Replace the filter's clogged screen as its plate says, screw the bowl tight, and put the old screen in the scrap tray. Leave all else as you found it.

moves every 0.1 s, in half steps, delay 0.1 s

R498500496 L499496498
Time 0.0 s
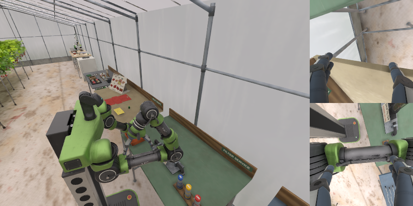C529 R475645383500600500594500533126t500425646i512574647m488574647e522669399 L465759621520588543409533475126t500575645i512426647m488426647e429730529

R500492500502498504500
R506480506504492512500
R513460516509486525500
R526440527512478539500
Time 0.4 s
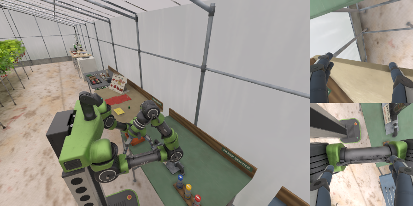C529 R475644384496600501594503535126t500425646i512574647m488574647e522668399 L465758621520588543409533475126t500575645i512426647m488426647e429730530

R530436532513476543500
R529444530513478538500
R517464520510486527500
R507480510
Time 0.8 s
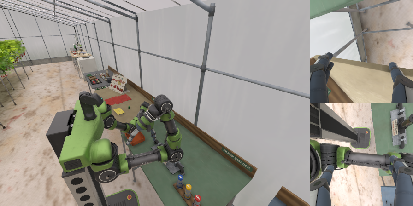C529 R480634390473596506586521547126t500425646i512574647m488574647e523668398 L466759621520588543409533475126t500575645i512426647m488426647e429730530

hold
L498498496
hold
hold
hold
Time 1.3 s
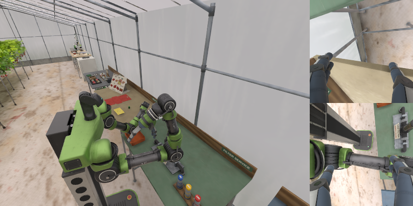C529 R480632391469595507584524549126t500425646i512574647m488574647e523668399 L465759621520588543409533475126t500575645i512426647m488426647e429730530

hold
R496500493
hold
hold
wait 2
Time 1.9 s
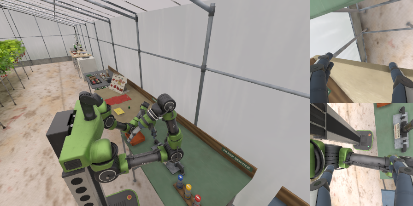C529 R480632390470595507584523549126t500425646i512574647m488574647e523668398 L465759621520588543409533475126t500575645i512426647m488426647e429730530

R498496496 L499494498
R498490496e500494500 L499488498e501490502
R497482495e500484500 L499480498e501482502
R497472495e500476500 L498470496e500470500
R497464495e500466500 L498460496e502460499
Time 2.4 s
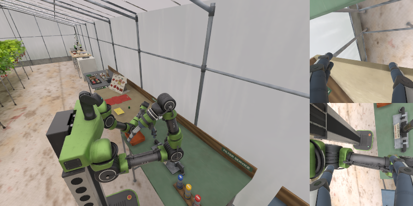C529 R480631390470595507584523549126t500425646i512574647m488574647e523667398 L466757621520588543409533475126t500575645i512426647m488426647e429729530

R498454496e500456500 L498450496e502450499
R498444496e500448500 L499442498e503444501
R498436496e501438502 L499434498e504442503
R498436496e501438502 L499434498e504442503
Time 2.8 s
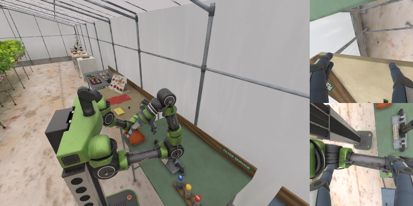C529 R480624390470595507584523549126t500425646i512574647m488574647e523660398 L465750621520588543409533475126t500575645i512426647m488426647e429722530

R498438496e500440500 L499434498e504444503
R498446496e500448500 L498444496e503446501
R498448496e500450500 L498446496e503446501
R498448496e500450500 L498446496e502446499
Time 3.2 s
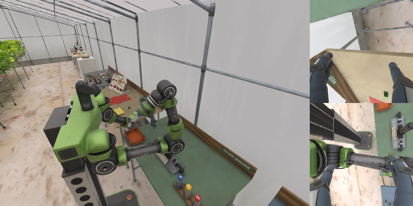C529 R480613390470595507584523549126t500425646i512574647m488574647e523649398 L466740621520588543409533475126t500575645i512426647m488426647e429713530

R498448496e500450500 L499446498e503446501
R498448496e500452500 L499446498e503446501
R498446496e500450500 L499444498e503446501
R498446496e500450500 L498444496e503446501
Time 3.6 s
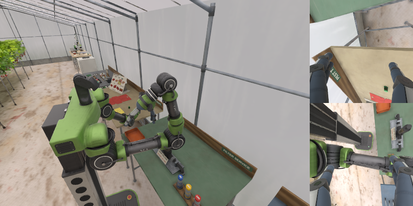C529 R480605390470595507584523549126t500425646i512574647m488574647e523641398 L466731621520588543409533475126t500575645i512426647m488426647e429705530

R498448496e500450500 L498446496e502446499
R498446496e500448500 L498444496e502444499
R498446496e500450500 L498444496e502444499
R498446496e500450500 L499444498e503444501
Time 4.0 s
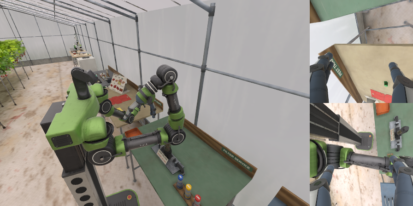C529 R480596390470595507584523549126t500425646i512574647m488574647e523632398 L465723621520588543409533475126t500575645i512426647m488426647e429696530

R498450496e500452500 L499446498e503446501
R498450496e500452500 L499448498e503446501
R498446496e500450500 L498444496e503446501
R497446495e500450500 L498444496e502446499
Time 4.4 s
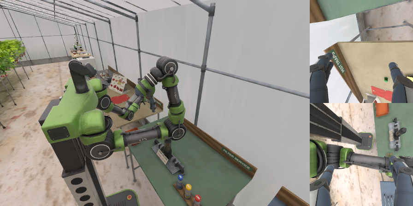C529 R480587390470595507584523549126t500425646i512574647m488574647e523623398 L466714621520588543409533475126t500575645i512426647m488426647e429687530

R497446495e500448500 L498442496e503446501
R497448495e500452500 L498446496e503446501
R498448496e500450500 L498446496e503446501
R498448496e500450500 L499446498e503446501
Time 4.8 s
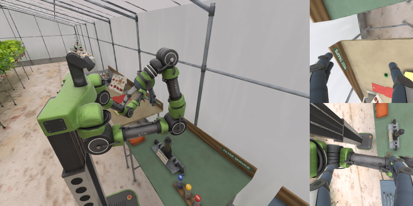C529 R480579390470595507584523549126t500425646i512574647m488574647e523615398 L465705621520588543409533475126t500575645i512426647m488426647e429678530

R498448496e500450500 L499446498e503446501
R498450496e500452500 L499446498e503446501
R498448496e500452500 L498446496e503446501
R497450495e500452500 L498446496e502446499
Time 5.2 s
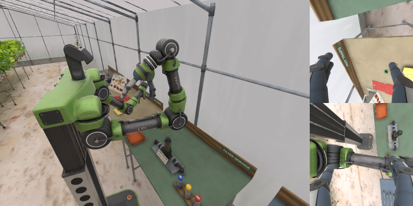C529 R480570390470595507584523549126t500425646i512574647m488574647e523606398 L466696621520588543409533475126t500575645i512426647m488426647e429670530

R497446495e500450500 L498444496e503446501
R497450495e500452500 L498446496e503446501
R498450496e500454500 L498448496e502446499
R498456496e498458501 L498454496e502446499
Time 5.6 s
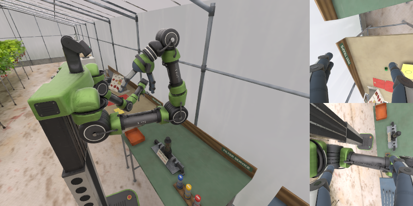C529 R480561390470595507584523549126t500425646i512574647m488574647e523597398 L466688621520588543409533475126t500575645i512426647m488426647e429661530

R498462496e498466501 L498462496e501452497
R498472496 L498470496e502464499
L499480498e503478501
L499488498
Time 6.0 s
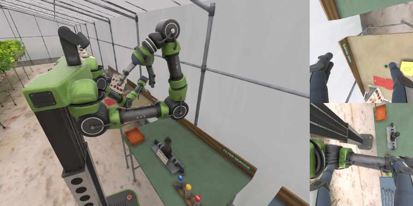C529 R480555390470595507584523549126t500425646i512574647m488574647e523591398 L465682621520588543409533475126t500575645i512426647m488426647e429653529

R500496496
hold
hold
R497498495
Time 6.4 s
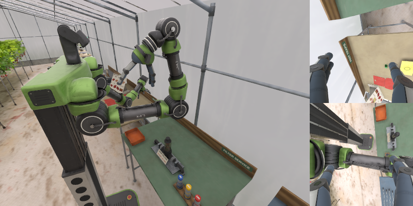C529 R480554390470595507584523549126t500425646i512574647m488574647e523590398 L466681621520588543409533475126t500575645i512426647m488426647e429652530

hold
B499500500
B491501502
B476504505
B459506508
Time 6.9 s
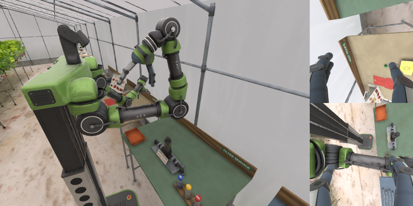C529 R480554390469595506584524549126t500425646i512574647m488574647e522590398 L464681621520588543409533475126t500575645i512426647m488426647e428652529

B450507510
B449507510
B456507509
B471505506
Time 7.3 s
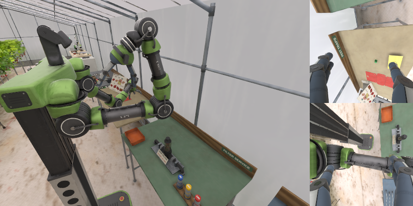C529 R457553388470595506583523552126t500425646i512574647m488574647e504589398 L436680618519588544410534472126t500575645i512426647m488426647e406653526

B489502502
hold
hold
hold
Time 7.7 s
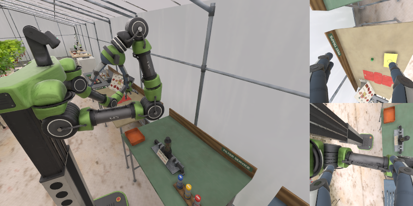C529 R454554388469595506582523552126t500425646i512574647m488574647e497591397 L431680618519588544410533472126t500575645i512426647m488426647e398652525

hold
hold
hold
hold
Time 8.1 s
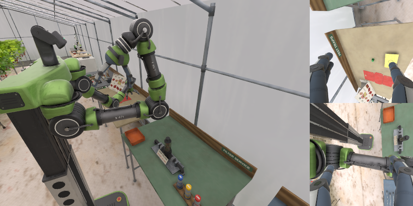C529 R454554388470595506582523552126t500425646i512574647m488574647e497590398 L432680618519588544410533472126t500575645i512426647m488426647e398653525

hold
hold
hold
hold
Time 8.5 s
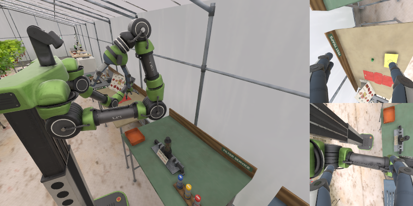C529 R455554388469595505582524552126t500425646i512574647m488574647e497590397 L432681618519588544410533472126t500575645i512426647m488426647e398652525

hold
R488498495 L506496490500506500500t500494500i500506500m500506500
R493498495 L525498482498512501500t500488500i500512500m500512500
L562502467496524500500t500488500i500512500m500512500
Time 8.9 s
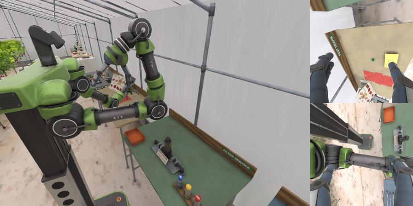C529 R454554388470595506582523552126t500425646i512574647m488574647e497590398 L432680617519588544410533473125t500572646i512429647m488429647e398652525

L591506454494534501500t500489500i500511500m500511500
L619508435492546502500t500494500i500502500m500502500
L632510421492554502500t500490501i500508501m500508501
L637510408490560503500t500498500i500502500m500502500
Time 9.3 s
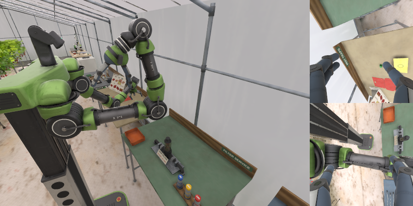C529 R455554388469595505582524552126t500425646i512574647m488574647e497590397 L448682610526590536406531490102t500560646i512440647m488440647e403652523

L635510400490562503500t500497500i500504500m500504500
L631510392491564505500t500499499i500503499m500503499
L628510387491564505500t500485500i500511501m500511501
L624512383493564504500t500499500i500501500m500501500
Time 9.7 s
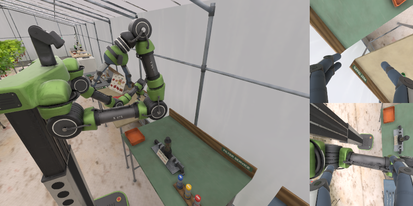C529 R455554388469595506582523552126t500425646i512574647m488574647e497590398 L470684593534592520407529522092t500555646i512445647m488445647e411652517

L620512376492564506500
L613514370492564506500t500507499i500496499m500496499
L607512364492564506500
L599512362494564506500
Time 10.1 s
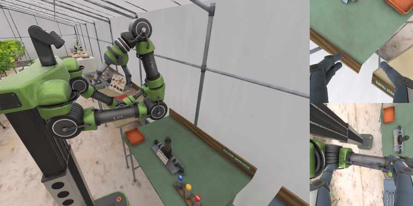C529 R455554388469595505582523552126t500425646i512574647m488574647e497590398 L491687573535594503420528553090t500554646i512446647m488446647e419652510

L592510357495564507500
L585510353495566507500
L579510350495566507500
L573512346495566507500
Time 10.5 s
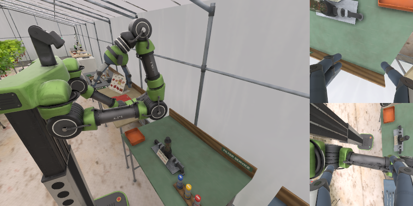C529 R455554388469595506582523552126t500425646i512574647m488574647e497590398 L506689549529595488444527578092t500555645i512446647m488446647e425651502

L565512344497566508500
L556510341497568508500
L550510338497568508500
L542510335497568508500
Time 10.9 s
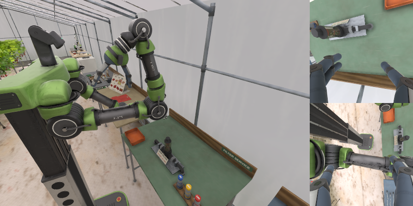C529 R455554388469595506582523552126t500425646i512574647m488574647e497590398 L517691523517596477476526593092t500555645i512446647m488446647e430651492

L535510335500568509500
L527510332500570509500
L520510333500570509500
L513510344502566508500
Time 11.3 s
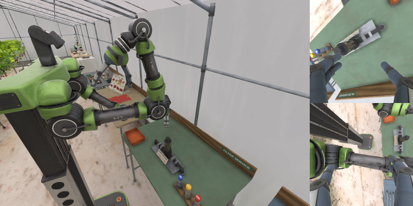C529 R455554388469595506582523552126t500425646i512574647m488574647e497590398 L522693495501596474513526596092t500555645i512446647m488446647e434650481

L508508360501560506500
L502506393502546504500
L499504426499532503500
L497502461501518502500
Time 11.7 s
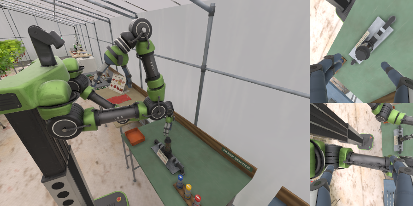C529 R455554387469595506582523552126t500425646i512574647m488574647e497590398 L524695473489597477542526587092t500555645i512446647m488446647e436649470

L496500484
hold
hold
hold
hold
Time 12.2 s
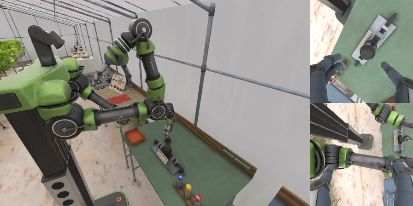C529 R455554388469595506582523552126t500425646i512574647m488574647e497590397 L524695469487597478547526585092t500555645i512446647m488446647e436649468

hold
hold
L494496501
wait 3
L496508502498500501500t500495500i500504500m500504500
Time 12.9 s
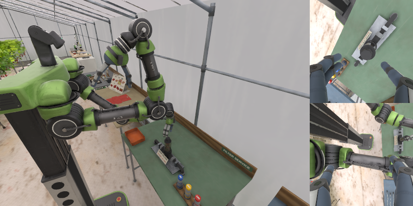C529 R455554388469595506582523552126t500425646i512574647m488574647e497590397 L523695469487597477546526585092t500555645i512446647m488446647e436649468

L496518505494500501500t500494500i500505500m500505500
L493538508490498503500t500494500i500505500m500505500
L493556508488498504500t500495500i500505500m500505500
L492572506t500495500
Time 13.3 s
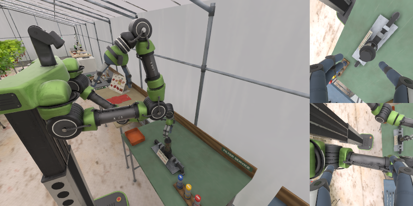C529 R455554387469595506582523552126t500425646i512574647m488574647e497590397 L523699470486596474546529584082t500550645i512450647m488450647e436649469

L494578506495500503500t500483499i500512500m500512500
L495578503t500494500i500504500m500504500
L496574502t500503500i500499500m500499500
L497564499i500496500m500496500
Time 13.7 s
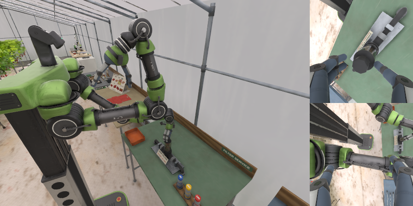C529 R455554388469595506582523552126t500425646i512574647m488574647e497590397 L522711471484594471545533583063t500539645i512458647m488458647e436649470

L497552499
L496536500
L496524500
hold
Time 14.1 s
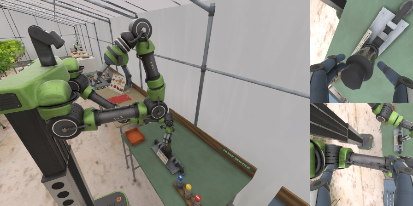C529 R455554388469595506582523552126t500425646i512574647m488574647e497590397 L522720470484594471545533583075t500547645i512455647m488455647e437648470

hold
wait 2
Lt500494500i500505500m500505500
hold
Li500505500m500505500
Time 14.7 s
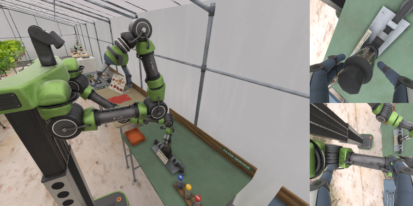C529 R455554388469595506582523552126t500425646i512574647m488574647e497590397 L522721470485595471545533583071t500545645i512456647m488456647e437648470

Lt500495500i500505500m500505500
Lt500495500i500505500m500505500
Lt500495500i500505500m500505500
Lt500500501i500505500m500505500
Lt500501500i500505500m500501500
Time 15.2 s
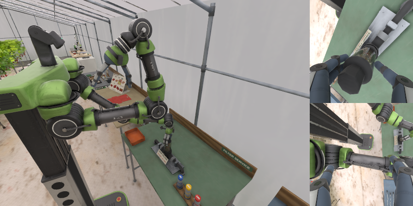C529 R455554388469595506582523552126t500425646i512574647m488574647e497590397 L522721471485595471545533583060t500539645i512463647m488462647e437648470

Li500505500
Lt500484497i500510498m500511498
Lt500469491i500520495m500522495
Lt500458484i500529491m500531491
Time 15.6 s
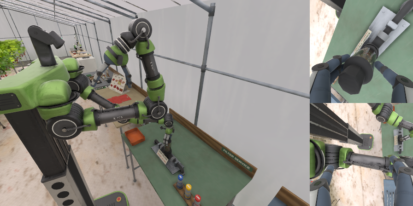C529 R455554387469595506582523552126t500425646i512574647m488574647e497590397 L522721470485595471545533583056t500538645i512466647m488464646e437648470

L498496501500486500500i500529491
L496494502499460498500i500531490m500533490
L494494501499422498500
L492494502499386498500
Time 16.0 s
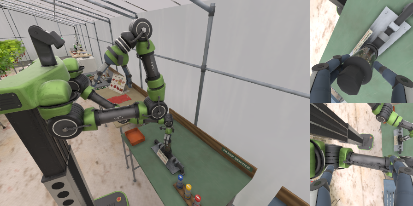C529 R455554388469595506582523552126t500425646i512574647m488574647e497590397 L522722471488595470535532588053t500536644i512466646m488464646e437648470

L492492502498360501500
L493492499498348501500
L494492501498344501500
L496492500500342500500
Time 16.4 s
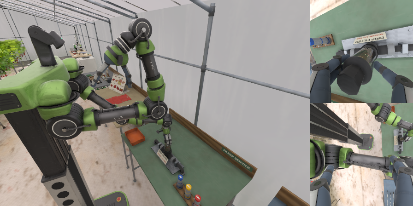C529 R455554387469595506582523552126t500425646i512574647m488574647e497590397 L522722470513594470465533588053t500536644i512466646m488464646e435651470

L496492500500342500500
L496492502500342500500
L496494502497344499500
L497494504497344499500
